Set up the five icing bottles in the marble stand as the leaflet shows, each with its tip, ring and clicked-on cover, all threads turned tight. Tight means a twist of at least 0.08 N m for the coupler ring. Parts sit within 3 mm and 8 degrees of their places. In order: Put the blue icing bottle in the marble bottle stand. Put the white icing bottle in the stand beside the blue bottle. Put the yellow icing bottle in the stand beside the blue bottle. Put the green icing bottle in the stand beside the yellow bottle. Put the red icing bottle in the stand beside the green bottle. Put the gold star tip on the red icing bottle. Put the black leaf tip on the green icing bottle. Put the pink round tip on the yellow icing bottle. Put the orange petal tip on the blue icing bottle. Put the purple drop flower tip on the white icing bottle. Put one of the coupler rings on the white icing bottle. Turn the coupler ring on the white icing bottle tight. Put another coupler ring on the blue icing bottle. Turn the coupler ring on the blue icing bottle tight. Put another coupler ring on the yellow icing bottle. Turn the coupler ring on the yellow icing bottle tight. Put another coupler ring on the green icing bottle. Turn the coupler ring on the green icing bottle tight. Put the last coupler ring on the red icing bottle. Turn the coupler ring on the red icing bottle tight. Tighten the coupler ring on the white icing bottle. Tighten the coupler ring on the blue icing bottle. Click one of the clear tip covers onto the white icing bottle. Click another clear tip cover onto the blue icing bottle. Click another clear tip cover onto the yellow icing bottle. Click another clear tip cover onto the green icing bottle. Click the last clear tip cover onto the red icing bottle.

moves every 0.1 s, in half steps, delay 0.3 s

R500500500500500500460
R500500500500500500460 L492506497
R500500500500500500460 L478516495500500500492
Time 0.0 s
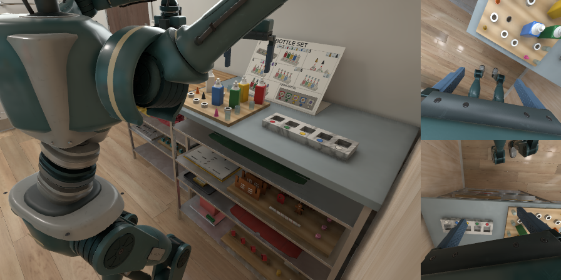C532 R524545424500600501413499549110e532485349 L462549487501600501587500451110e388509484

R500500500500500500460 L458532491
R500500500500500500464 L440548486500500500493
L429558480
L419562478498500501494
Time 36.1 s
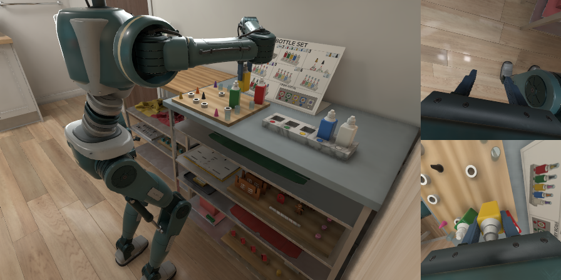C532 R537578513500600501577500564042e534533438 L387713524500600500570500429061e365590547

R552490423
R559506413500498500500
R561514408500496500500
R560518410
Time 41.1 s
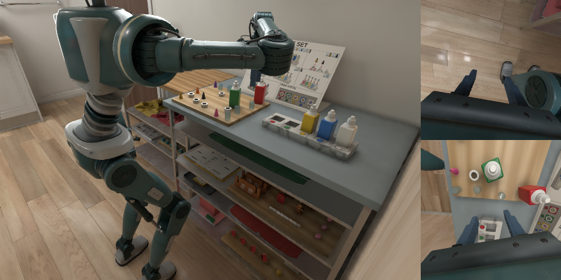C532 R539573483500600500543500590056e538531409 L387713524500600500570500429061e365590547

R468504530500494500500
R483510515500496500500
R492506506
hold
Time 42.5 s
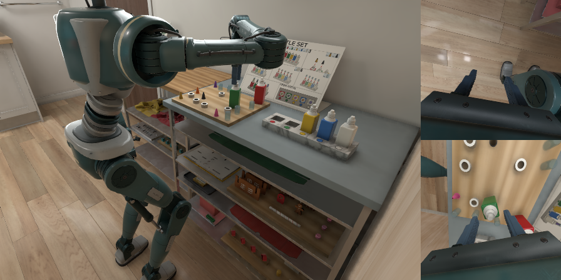C532 R526580495500600500534500594056e538533421 L387714524500600500570500429061e365591547

R500526500
R500512500
R500504500
hold
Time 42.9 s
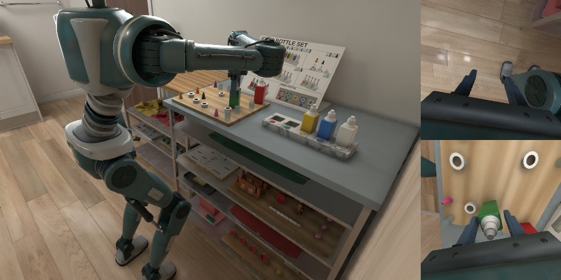C532 R526592495500600500534500594056e538538421 L387713524500600500570500429061e365591547

R500500500500498500479
hold
hold
hold
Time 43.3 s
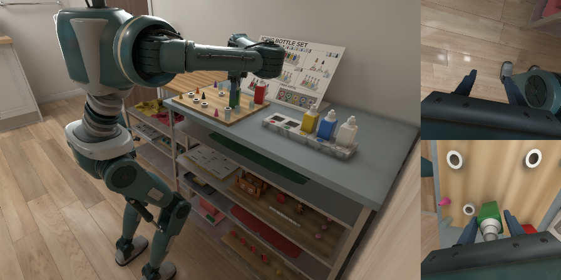C532 R526594495500600500534500594056e538539421 L387714524500600500570500429061e365590547

hold
hold
hold
R500500500500500500504
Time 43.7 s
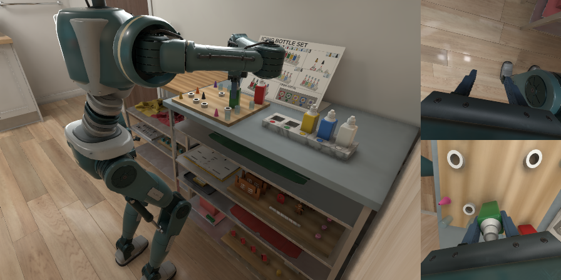C532 R526594495500600500533500594042e538539421 L387713524500600500570500429061e365591547

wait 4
R500482500
R502464499
R504450498500502500500
R509446491500506500500
R531458472500510500500
R553476453500514500500
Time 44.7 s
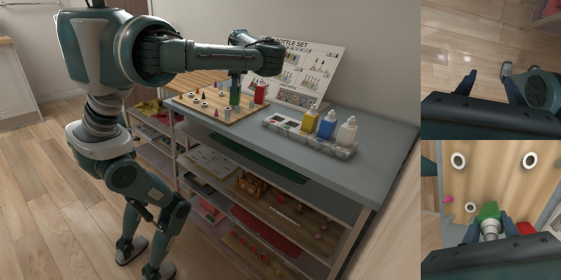C532 R526587495500600500534500594042e538537420 L387714524500600500570500429061e365591547

R570492438500518500500
R578502430500520500500
R579508428500520500500e493496433
R579510428500520500500
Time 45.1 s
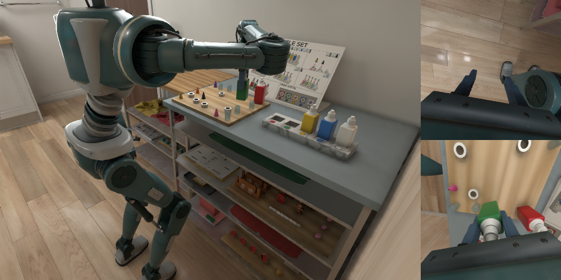C532 R537581485500600500544500590042e538535410 L387713524500600500570500429061e365590547

R579510428500522500500
R581510427499522498500
R580510430499520498500
R577508433500520500500
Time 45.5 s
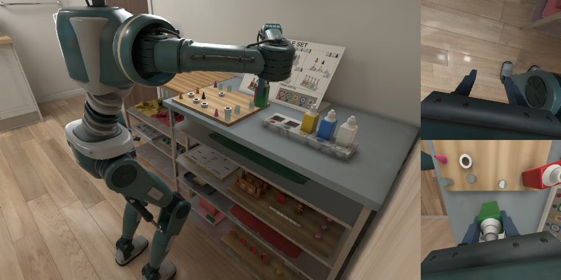C532 R553583471499600501556500583042e537534399 L387713524500600500570500429061e365590546

R567508440500518500500
R554510450499514498500
R536512468497508499500
R520512482500504500500
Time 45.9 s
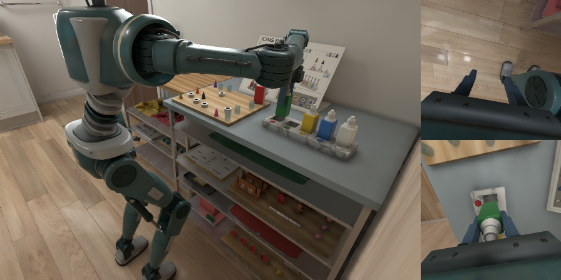C532 R570585456499600501568500573042e534535390 L387713524500600500570500429061e365590546

R508508494500502500500
R501502497
hold
hold
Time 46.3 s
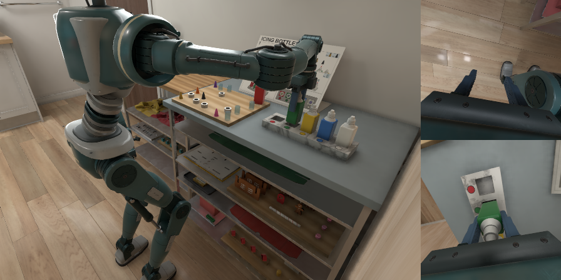C532 R577588449499600501572500569042e534536388 L387714524500600500570500429061e365590546

hold
R498506501
R496516500
R496522500
R498522501
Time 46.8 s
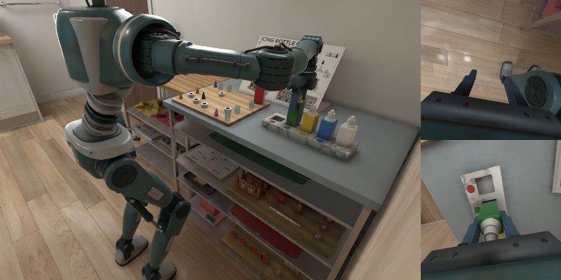C532 R577588449499600500572500569042e534536388 L387713524500600500570500429061e365590547

R498520501
R498516501500500500514
R500508500
R500502500
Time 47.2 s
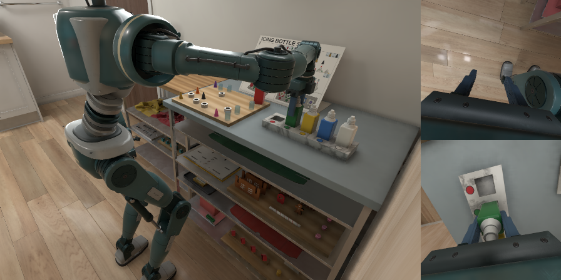C532 R577593449500600500572500569042e533537388 L387713524500600500570500429061e365590547

R500500500
hold
hold
R500484500
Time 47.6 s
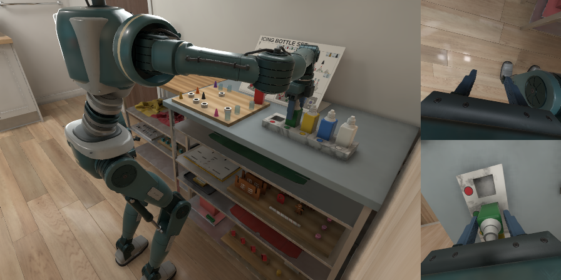C532 R576595449500600500572500569056e533538388 L387714524500600500570500429061e365590546

R501468502
R500452504
R496446511500496500500
R487450537500492500500e509482524
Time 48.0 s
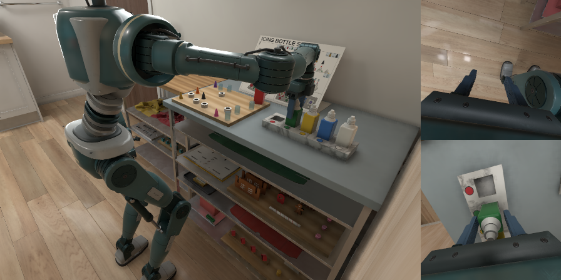C532 R576593449500600500572500569056e533538388 L387714524500600500570500429061e365590546

R478460566500488500500e516484543
R471470584500486500500e515490559
R469480590500486500500e516494568
R467482595500486500500e512492572
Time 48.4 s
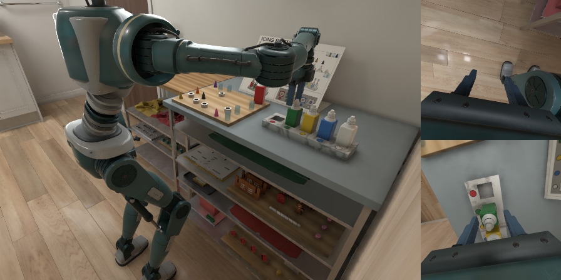C532 R574582455500600501569500572056e534535390 L387713524500600500570500429061e365590546

R467484595500486500500e509490580
R467486595500486500500
R467484595500486500500
R468484592500486500500
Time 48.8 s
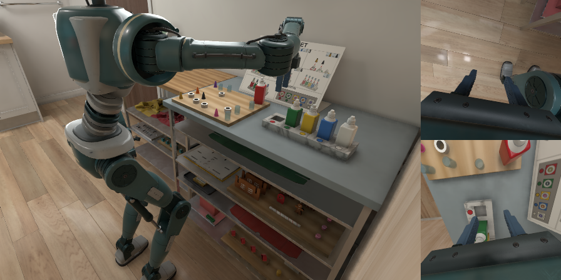C532 R567577476500600500561500579056e538532405 L387713524500600500570500429061e366590546

R469486585502486499500
R475490574502488499500
R481494558500490500500
R488502536
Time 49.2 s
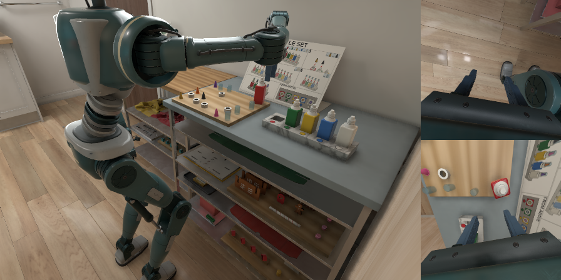C532 R560573496500600500552500585056e537530423 L387713524500600500570500429061e365591547

R493508519
R496508506502498499500
hold
hold
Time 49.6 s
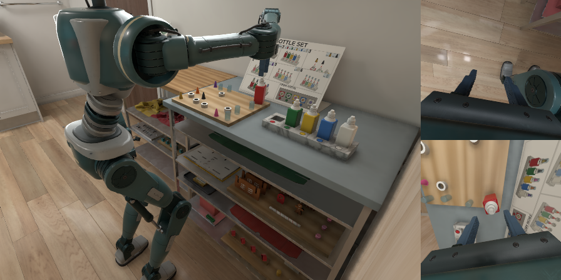C532 R556573507500600500547500588056e535530436 L387714524500600500570500429061e365591547

hold
hold
R502514499
R502530499
R500550500
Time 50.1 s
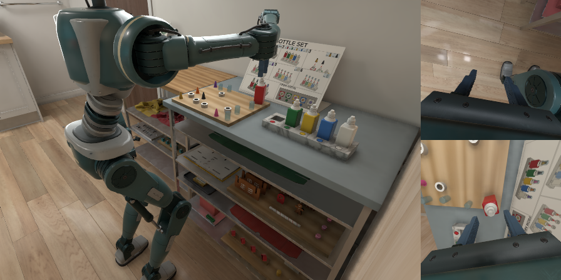C532 R556573507500600500546500589056e535530436 L387714524500600500570500429061e365591547

R500562500
R500564500
R500556500
R500540500
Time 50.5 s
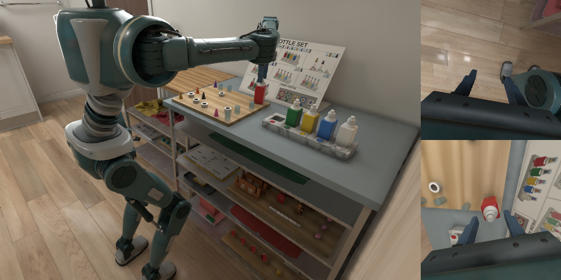C532 R556582507500600500546500589056e535533435 L387714524500600500570500429061e365591547

R500526500
R500512500
hold
hold
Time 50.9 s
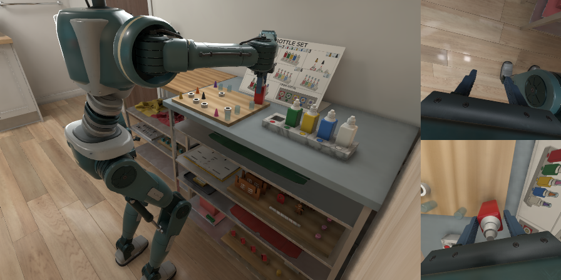C532 R556592507500600500546500589056e535538435 L387713524500600500570500429061e365591547

R500500500500500500479
hold
hold
hold
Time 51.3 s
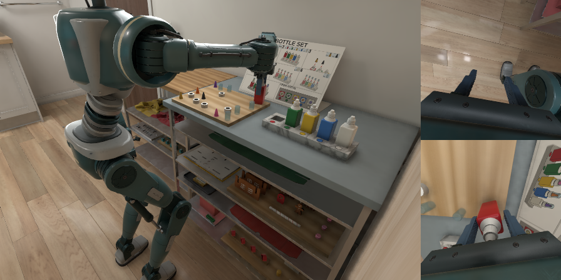C532 R556593507500600500546500589055e535539435 L387714524500600500570500429061e365591547

hold
hold
R500500500500500500504
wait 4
R500484500
R500468500
R500456500
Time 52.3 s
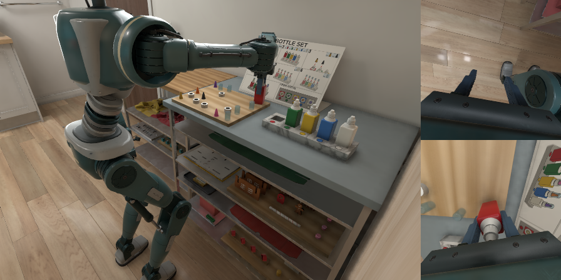C532 R556593507500600500546500589042e535539435 L387714524500600500570500429061e365591547

R501456493500502500500
R505466473500506500500
R509482449498510501500
R516494426501514502500
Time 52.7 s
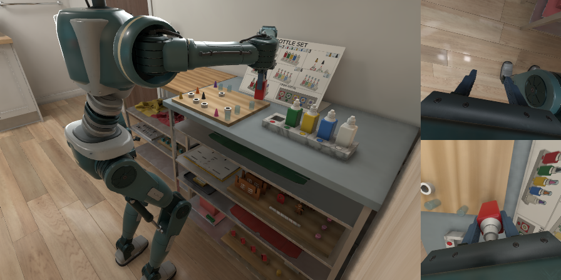C532 R556587507500600500546500589042e535537435 L387714524500600500570500429061e365591547

R518500412501518502500
R519504405500520500500
R519506405498520501500
R519508403498518501500
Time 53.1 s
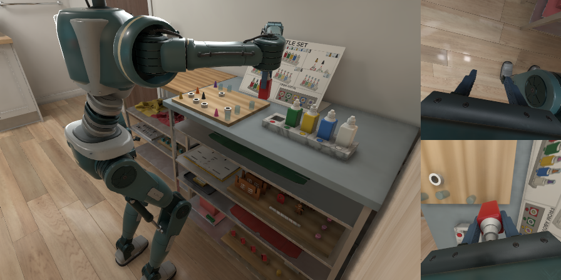C532 R559583494500600501554499584042e537535425 L387714524500600500570500429061e365591547

R518508407500518500500
R516508422500516500500e488494433
R513508439498512501500
R509510458498508501500
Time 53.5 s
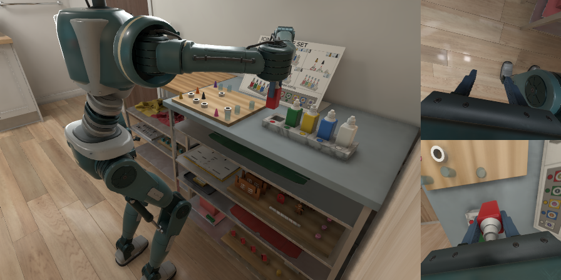C532 R563585473500600500566500575042e538536405 L387714524500600500570500429061e365591547

R505512478500504500500
hold
R499500498
hold
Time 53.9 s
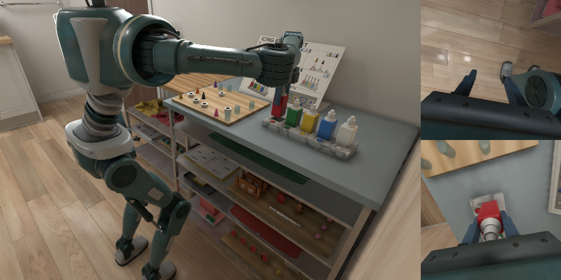C532 R566588461500600500572500569042e535536392 L387714524500600500570500429061e365590547

hold
hold
R500508500500502500500
R499518498
R499522498
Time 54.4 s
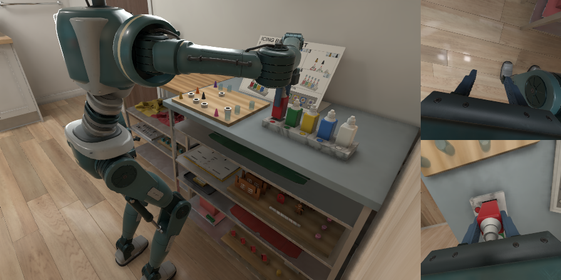C532 R566588460500600500572500569042e535536392 L387713524500600500570500429061e365590547

R500522500
R500520500
R500518500500500500514
hold
